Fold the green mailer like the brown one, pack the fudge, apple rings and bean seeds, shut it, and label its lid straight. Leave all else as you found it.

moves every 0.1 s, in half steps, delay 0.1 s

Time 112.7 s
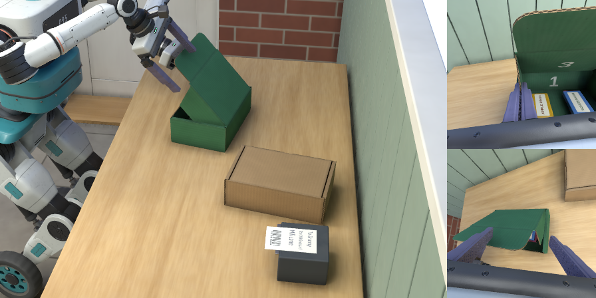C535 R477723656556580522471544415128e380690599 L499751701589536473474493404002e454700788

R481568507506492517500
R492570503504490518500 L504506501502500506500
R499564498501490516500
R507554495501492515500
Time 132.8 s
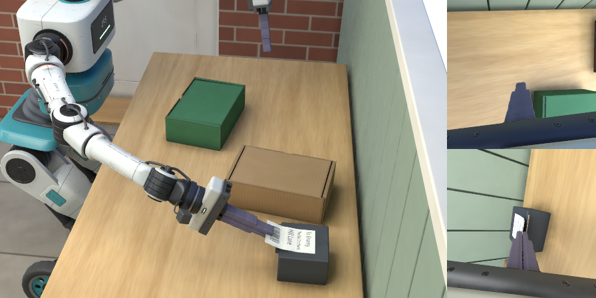C535 R529755527591541488460591505000e411721583 L538739718513595472485474405000e473692784

R480434504
R482424503
R490428502
R496442501
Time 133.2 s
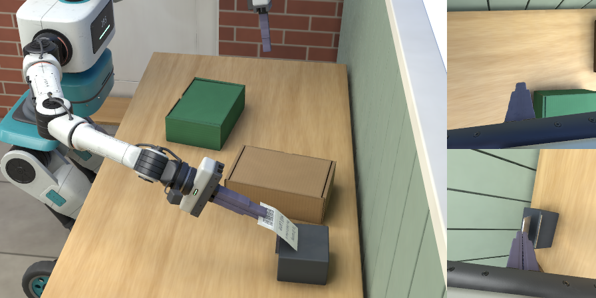C535 R525741528591541488460591505000e403714580 L538738718513595472485474405000e473692784

R500468500
hold
R502500500
hold
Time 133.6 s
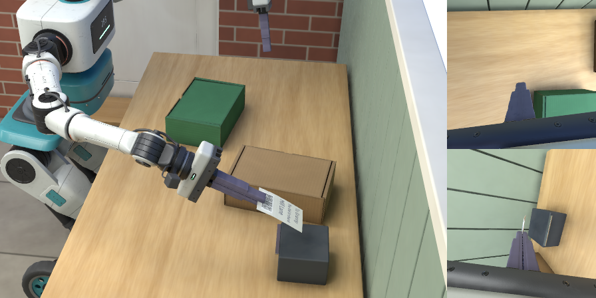C535 R524734528591541488459591505000e403711580 L538738718513595472485474405000e473692784

B498500499
B491500495
B477500487
B462501478
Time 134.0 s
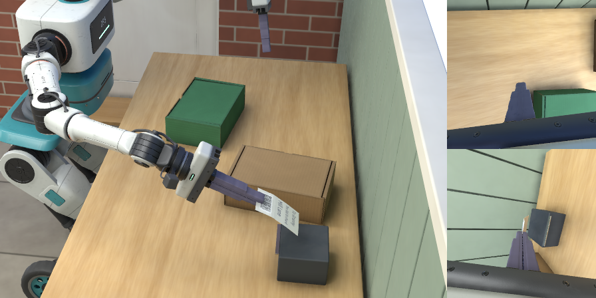C535 R522734527590541488459591505000e401711580 L537739718513595472485474405000e472692784

R491496498 L495496497 B451501472
B446501470
B447501471
B455502475
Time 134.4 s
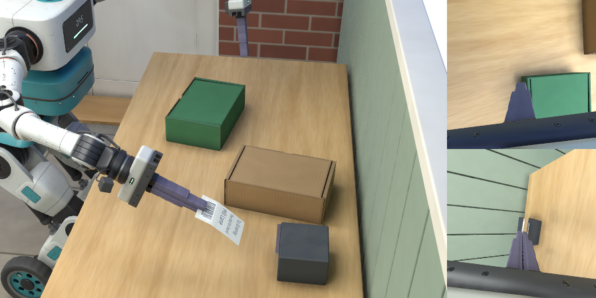C535 R487734520589541481460591509000e370711582 L516739709511595471477474406000e457692780

B468501481
R507504502 L503502503 B484500490
hold
hold
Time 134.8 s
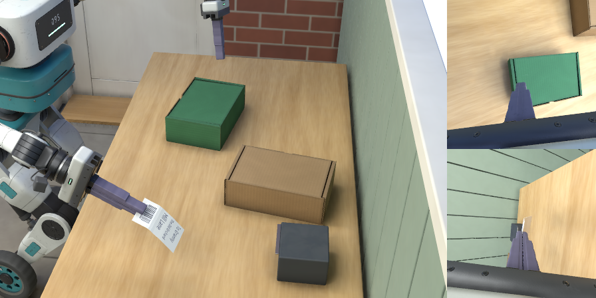C535 R460733517588540475461592511000e348711586 L501738704510595471472474408000e446692778

hold
R497498499
hold
hold
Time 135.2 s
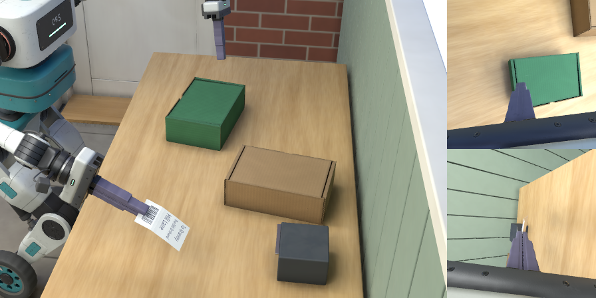C535 R462734517588541476461591511000e349711586 L502738704509595471472474408000e447692778

R502500506
R505500540
R511502578
R514502601
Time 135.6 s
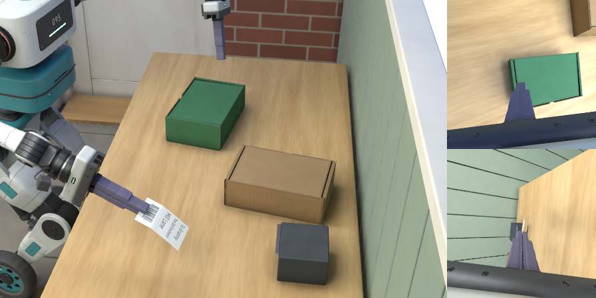C535 R462734520588541476460591511000e345711585 L502739704509595471472474408000e447692778

R516504606
R516504606
R516504606
R516504606502502499500
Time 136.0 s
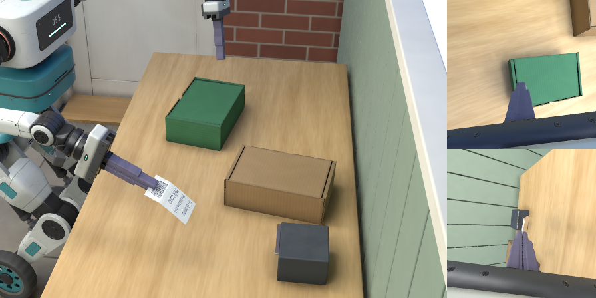C535 R465735543588541475461591511000e335710585 L501738704509595471472474408000e447692778

R516506604
R516502604
R516504604e517492501
R516504604
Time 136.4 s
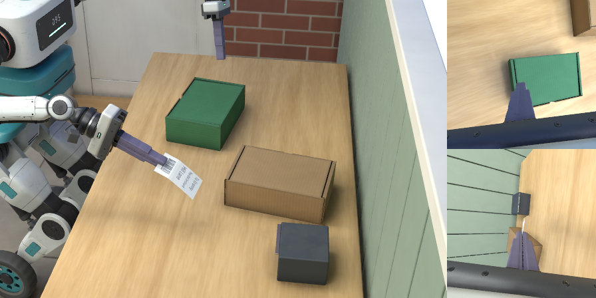C535 R469735566588540474461591511000e334710585 L501738704509595471472474408000e447692778

R515504602500500500500
R515506602
R517504604
R517502604e558486508
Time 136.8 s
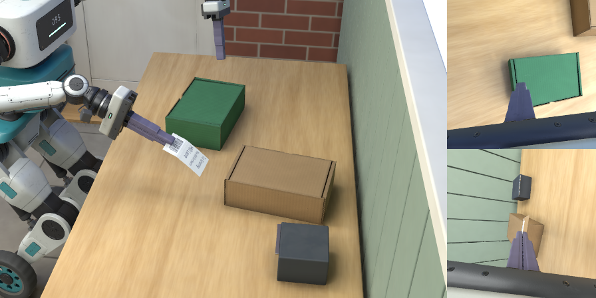C535 R472736586588540474461591511000e341709585 L501738704509595471472474408000e447692778

R516504604e561480512
R515504602e568488515
R515504602500502500500e579490522
R516504604e583490527
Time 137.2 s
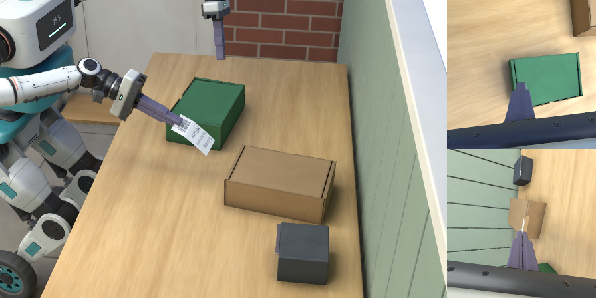C535 R476737612588540474461591511000e354706587 L501738704509595471472474408000e447692778

R516504604e583490534
R515504602e583486542
R515504602
R516504604
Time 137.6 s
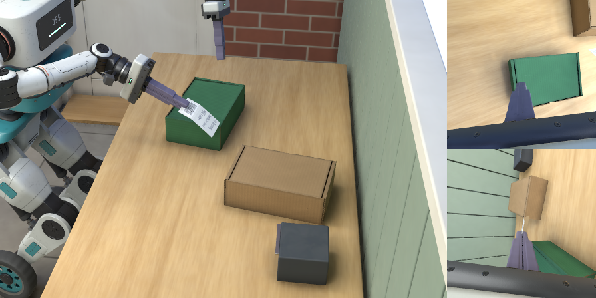C535 R479738635587540473461591512000e373703595 L501738704509595471472474408000e447692778

R516506604 L501500497
R516504604500502500500 L514506479
R515502602e574494579 L530512456500502500500
R514506592e561492575 L534512451
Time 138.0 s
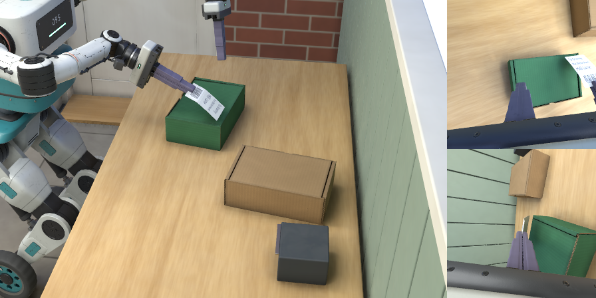C535 R482738658587540472461592512000e391702609 L503739702509595471472474408000e447693775

R512504580 L532510456
R509502566 L526510464
R506502538 L512506479
hold
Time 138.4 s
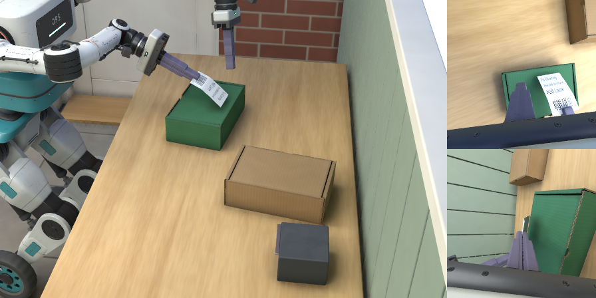C535 R485739676587540472461591512000e403701624 L509741692508595470471474408000e444695755

R500498500 L503498501499500498500
hold
L502500499
hold
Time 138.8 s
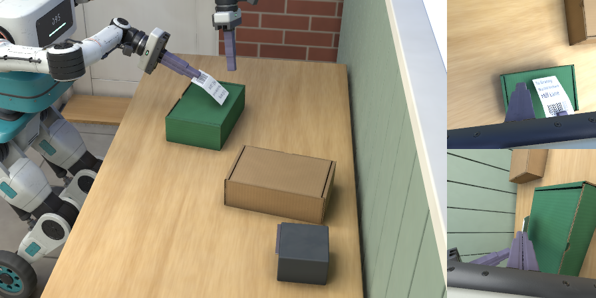C535 R485739677587540472461591512000e403702625 L510741692509595470471474408000e444695754

hold
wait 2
R502500499
hold
R502500499
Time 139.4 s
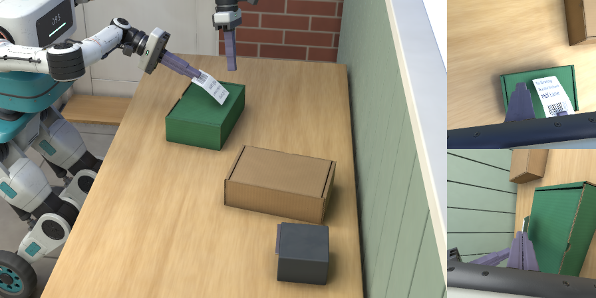C535 R485739677587540472461591512000e403702625 L510741692509595470471474408000e443695753

hold
hold
R499522503
R498542507
R494550506
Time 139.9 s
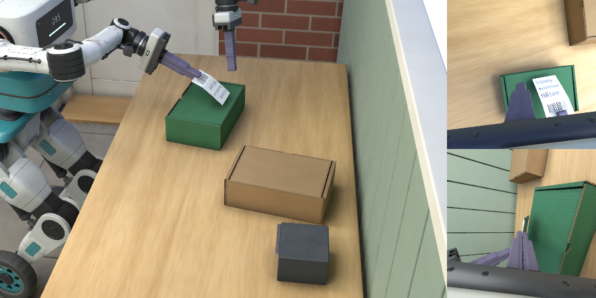C535 R486741677587540472461591512000e403702625 L510741692509595470471474408000e443695753

R489550506 L498504494
R485544505 L487518466
R487536504 L472534435
R492524501 L465542421
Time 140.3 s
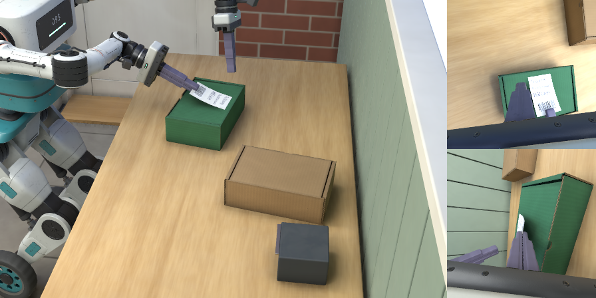C535 R483751679587540472462592512000e405708627 L509743689509595470471474408000e443696752

R496514501 L469544424
L478544446
L487540468
R498496501 L494538481
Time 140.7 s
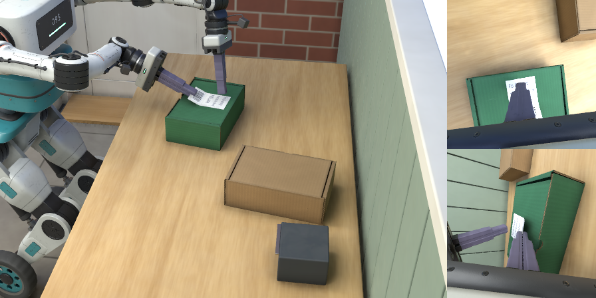C535 R482755679587540472462592512000e405710627 L502752674509595471471474408000e440700743

R498494501501500502514 L497534484
L497522492
L497520492
R499502503500500500500
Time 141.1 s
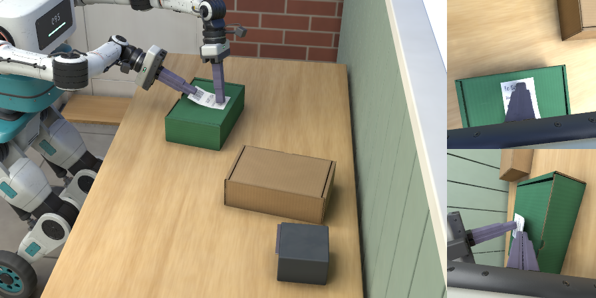C535 R482754679587541472461591512000e405710627 L501757671510595470471474408000e440703742

hold
hold
hold
R492500501e501490502
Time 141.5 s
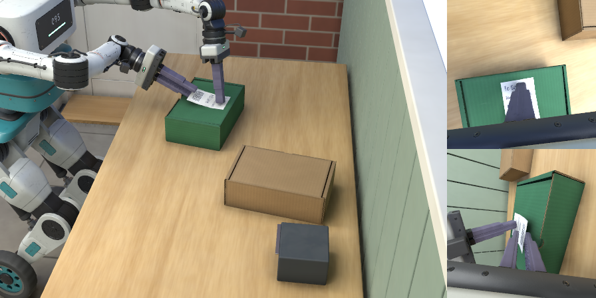C535 R482754679587540472461591512014e405710627 L501757671510595471471475408000e440703742

R480500504e500476506
R473498509e502468512
R470498504501500502506e498468507
R469492470501500504500e481468475
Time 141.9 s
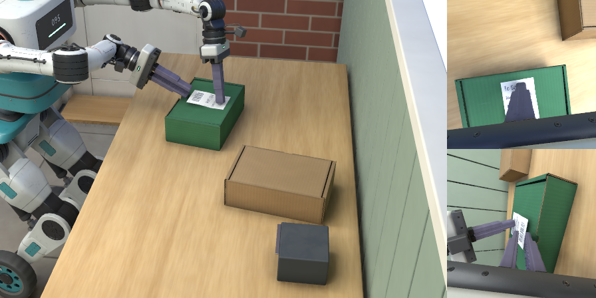C535 R477753681587540472461591512014e405706628 L501757671510595471471475408000e440703742

R466488435503500508513 L499514492
R467482420503500509500 L499494492
R469482424503500509520 L496474495
R472486440503500508500 L487472500
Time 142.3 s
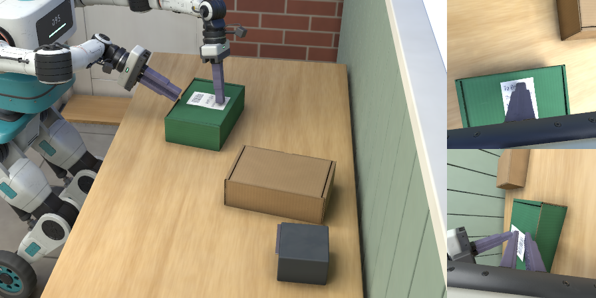C535 R470750667585545473457589513014e397700617 L501756670509595471471474408000e439703740

R477488455502502506500 L478486509
R483492461502502506500 L473498513
R482490459501500504525 L472504511
R475486443502500506500 L478526505
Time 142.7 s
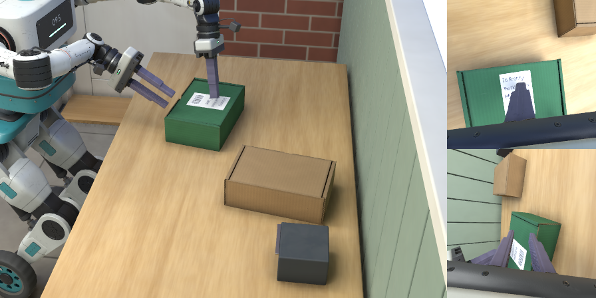C535 R465748657583550474453587515040e387698606 L496754672510595470471474408000e443700749

R470484434503500508500 L490546501
R481490456e450490470 L496536501
R495498485e485492494 L498516501
L498494501
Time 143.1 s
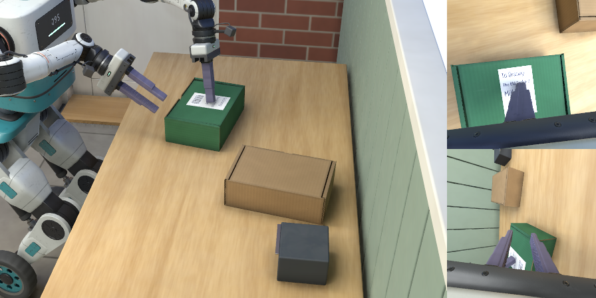C535 R460745647581553475450585516040e374696597 L494758673510595469471474408000e445701755

L494468502
L473460507
L450476514
L459502516
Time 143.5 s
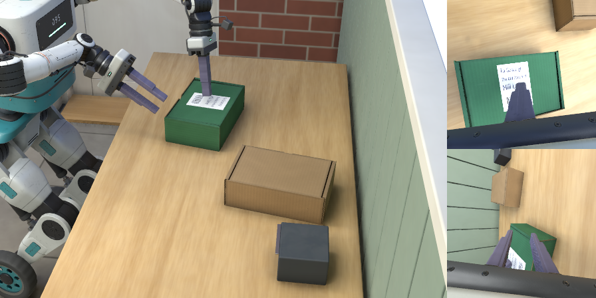C535 R460745647581553475450585516040e374696597 L490752674509595470471474408000e445698757

L478522509
L489540504
L494548502
L500532500
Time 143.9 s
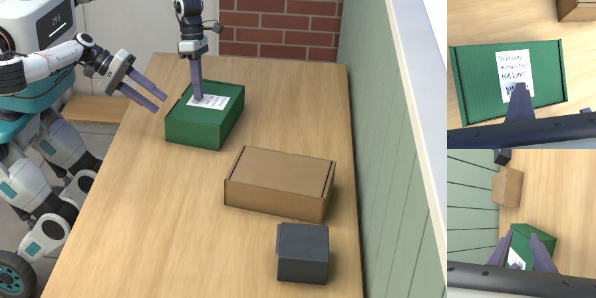C535 R460745647581553475450585516040e374696597 L485758676509595470471474408000e447699764

L500524500
hold
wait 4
R504502499
hold
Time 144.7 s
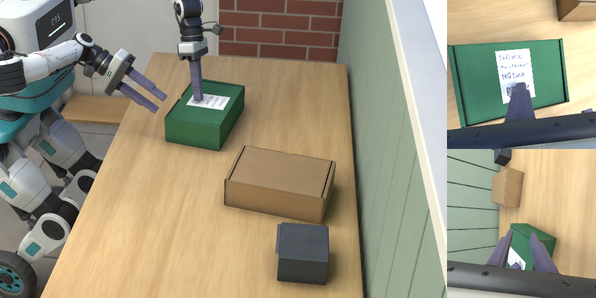C535 R460745647581553475450585516040e374696597 L485758676510595469471473408000e447700764

hold
hold
R485476467499500504505 L501484502
R467448437500500506510 L501446508503502501510e492466496
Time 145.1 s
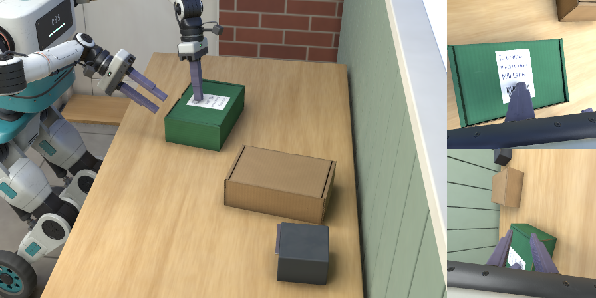C535 R460745646581553475449585516040e374696597 L485758676509595470471473408000e447700764

R457434428502500506500 L504428532
R462440437502500506500 L506440563500500500520
R479466463502500506500 L512458580
L513462584500500500530
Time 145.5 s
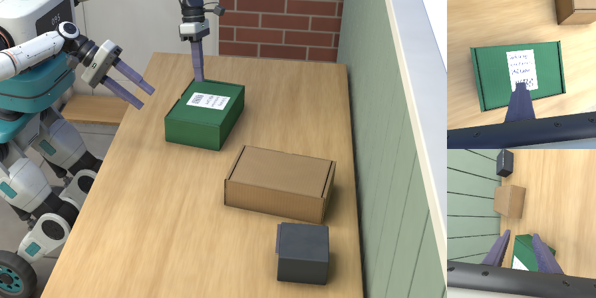C535 R452732632578557475446582517050e354695589 L486745685509595470471474408004e447694770

R499500498500502500500 L511466585
L509466585501500502510
L509468585
L511466585500500500510
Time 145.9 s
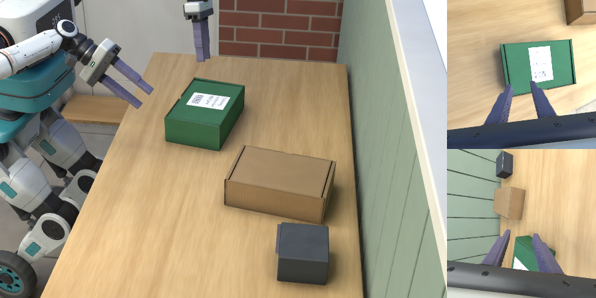C535 R451731631578557475445582517050e352695589 L488737704509595470471474408040e446691786

L512466587
L510470581e483488550
L506482549
hold
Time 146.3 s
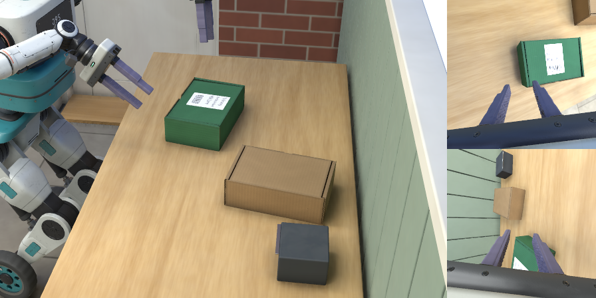C535 R451732631578557475445582517050e352695589 L491730722509595470471473408050e443690799

hold
hold
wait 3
R498500501
hold
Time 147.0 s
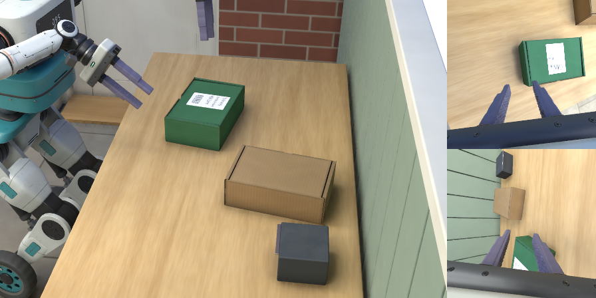C535 R451732631578557475445582517050e352695589 L491730722509595470471474408050e442689800

hold
hold
hold
hold
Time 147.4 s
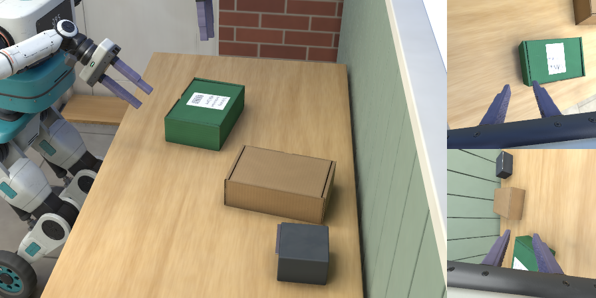C535 R451732631578557475445582517050e352695589 L491730722509595470471474408050e442689800

hold
hold
hold
hold
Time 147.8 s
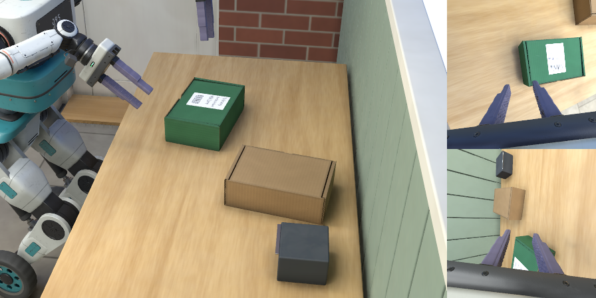C535 R451732631578557475445582517050e352695589 L491730722509595470471474408050e442689800

done
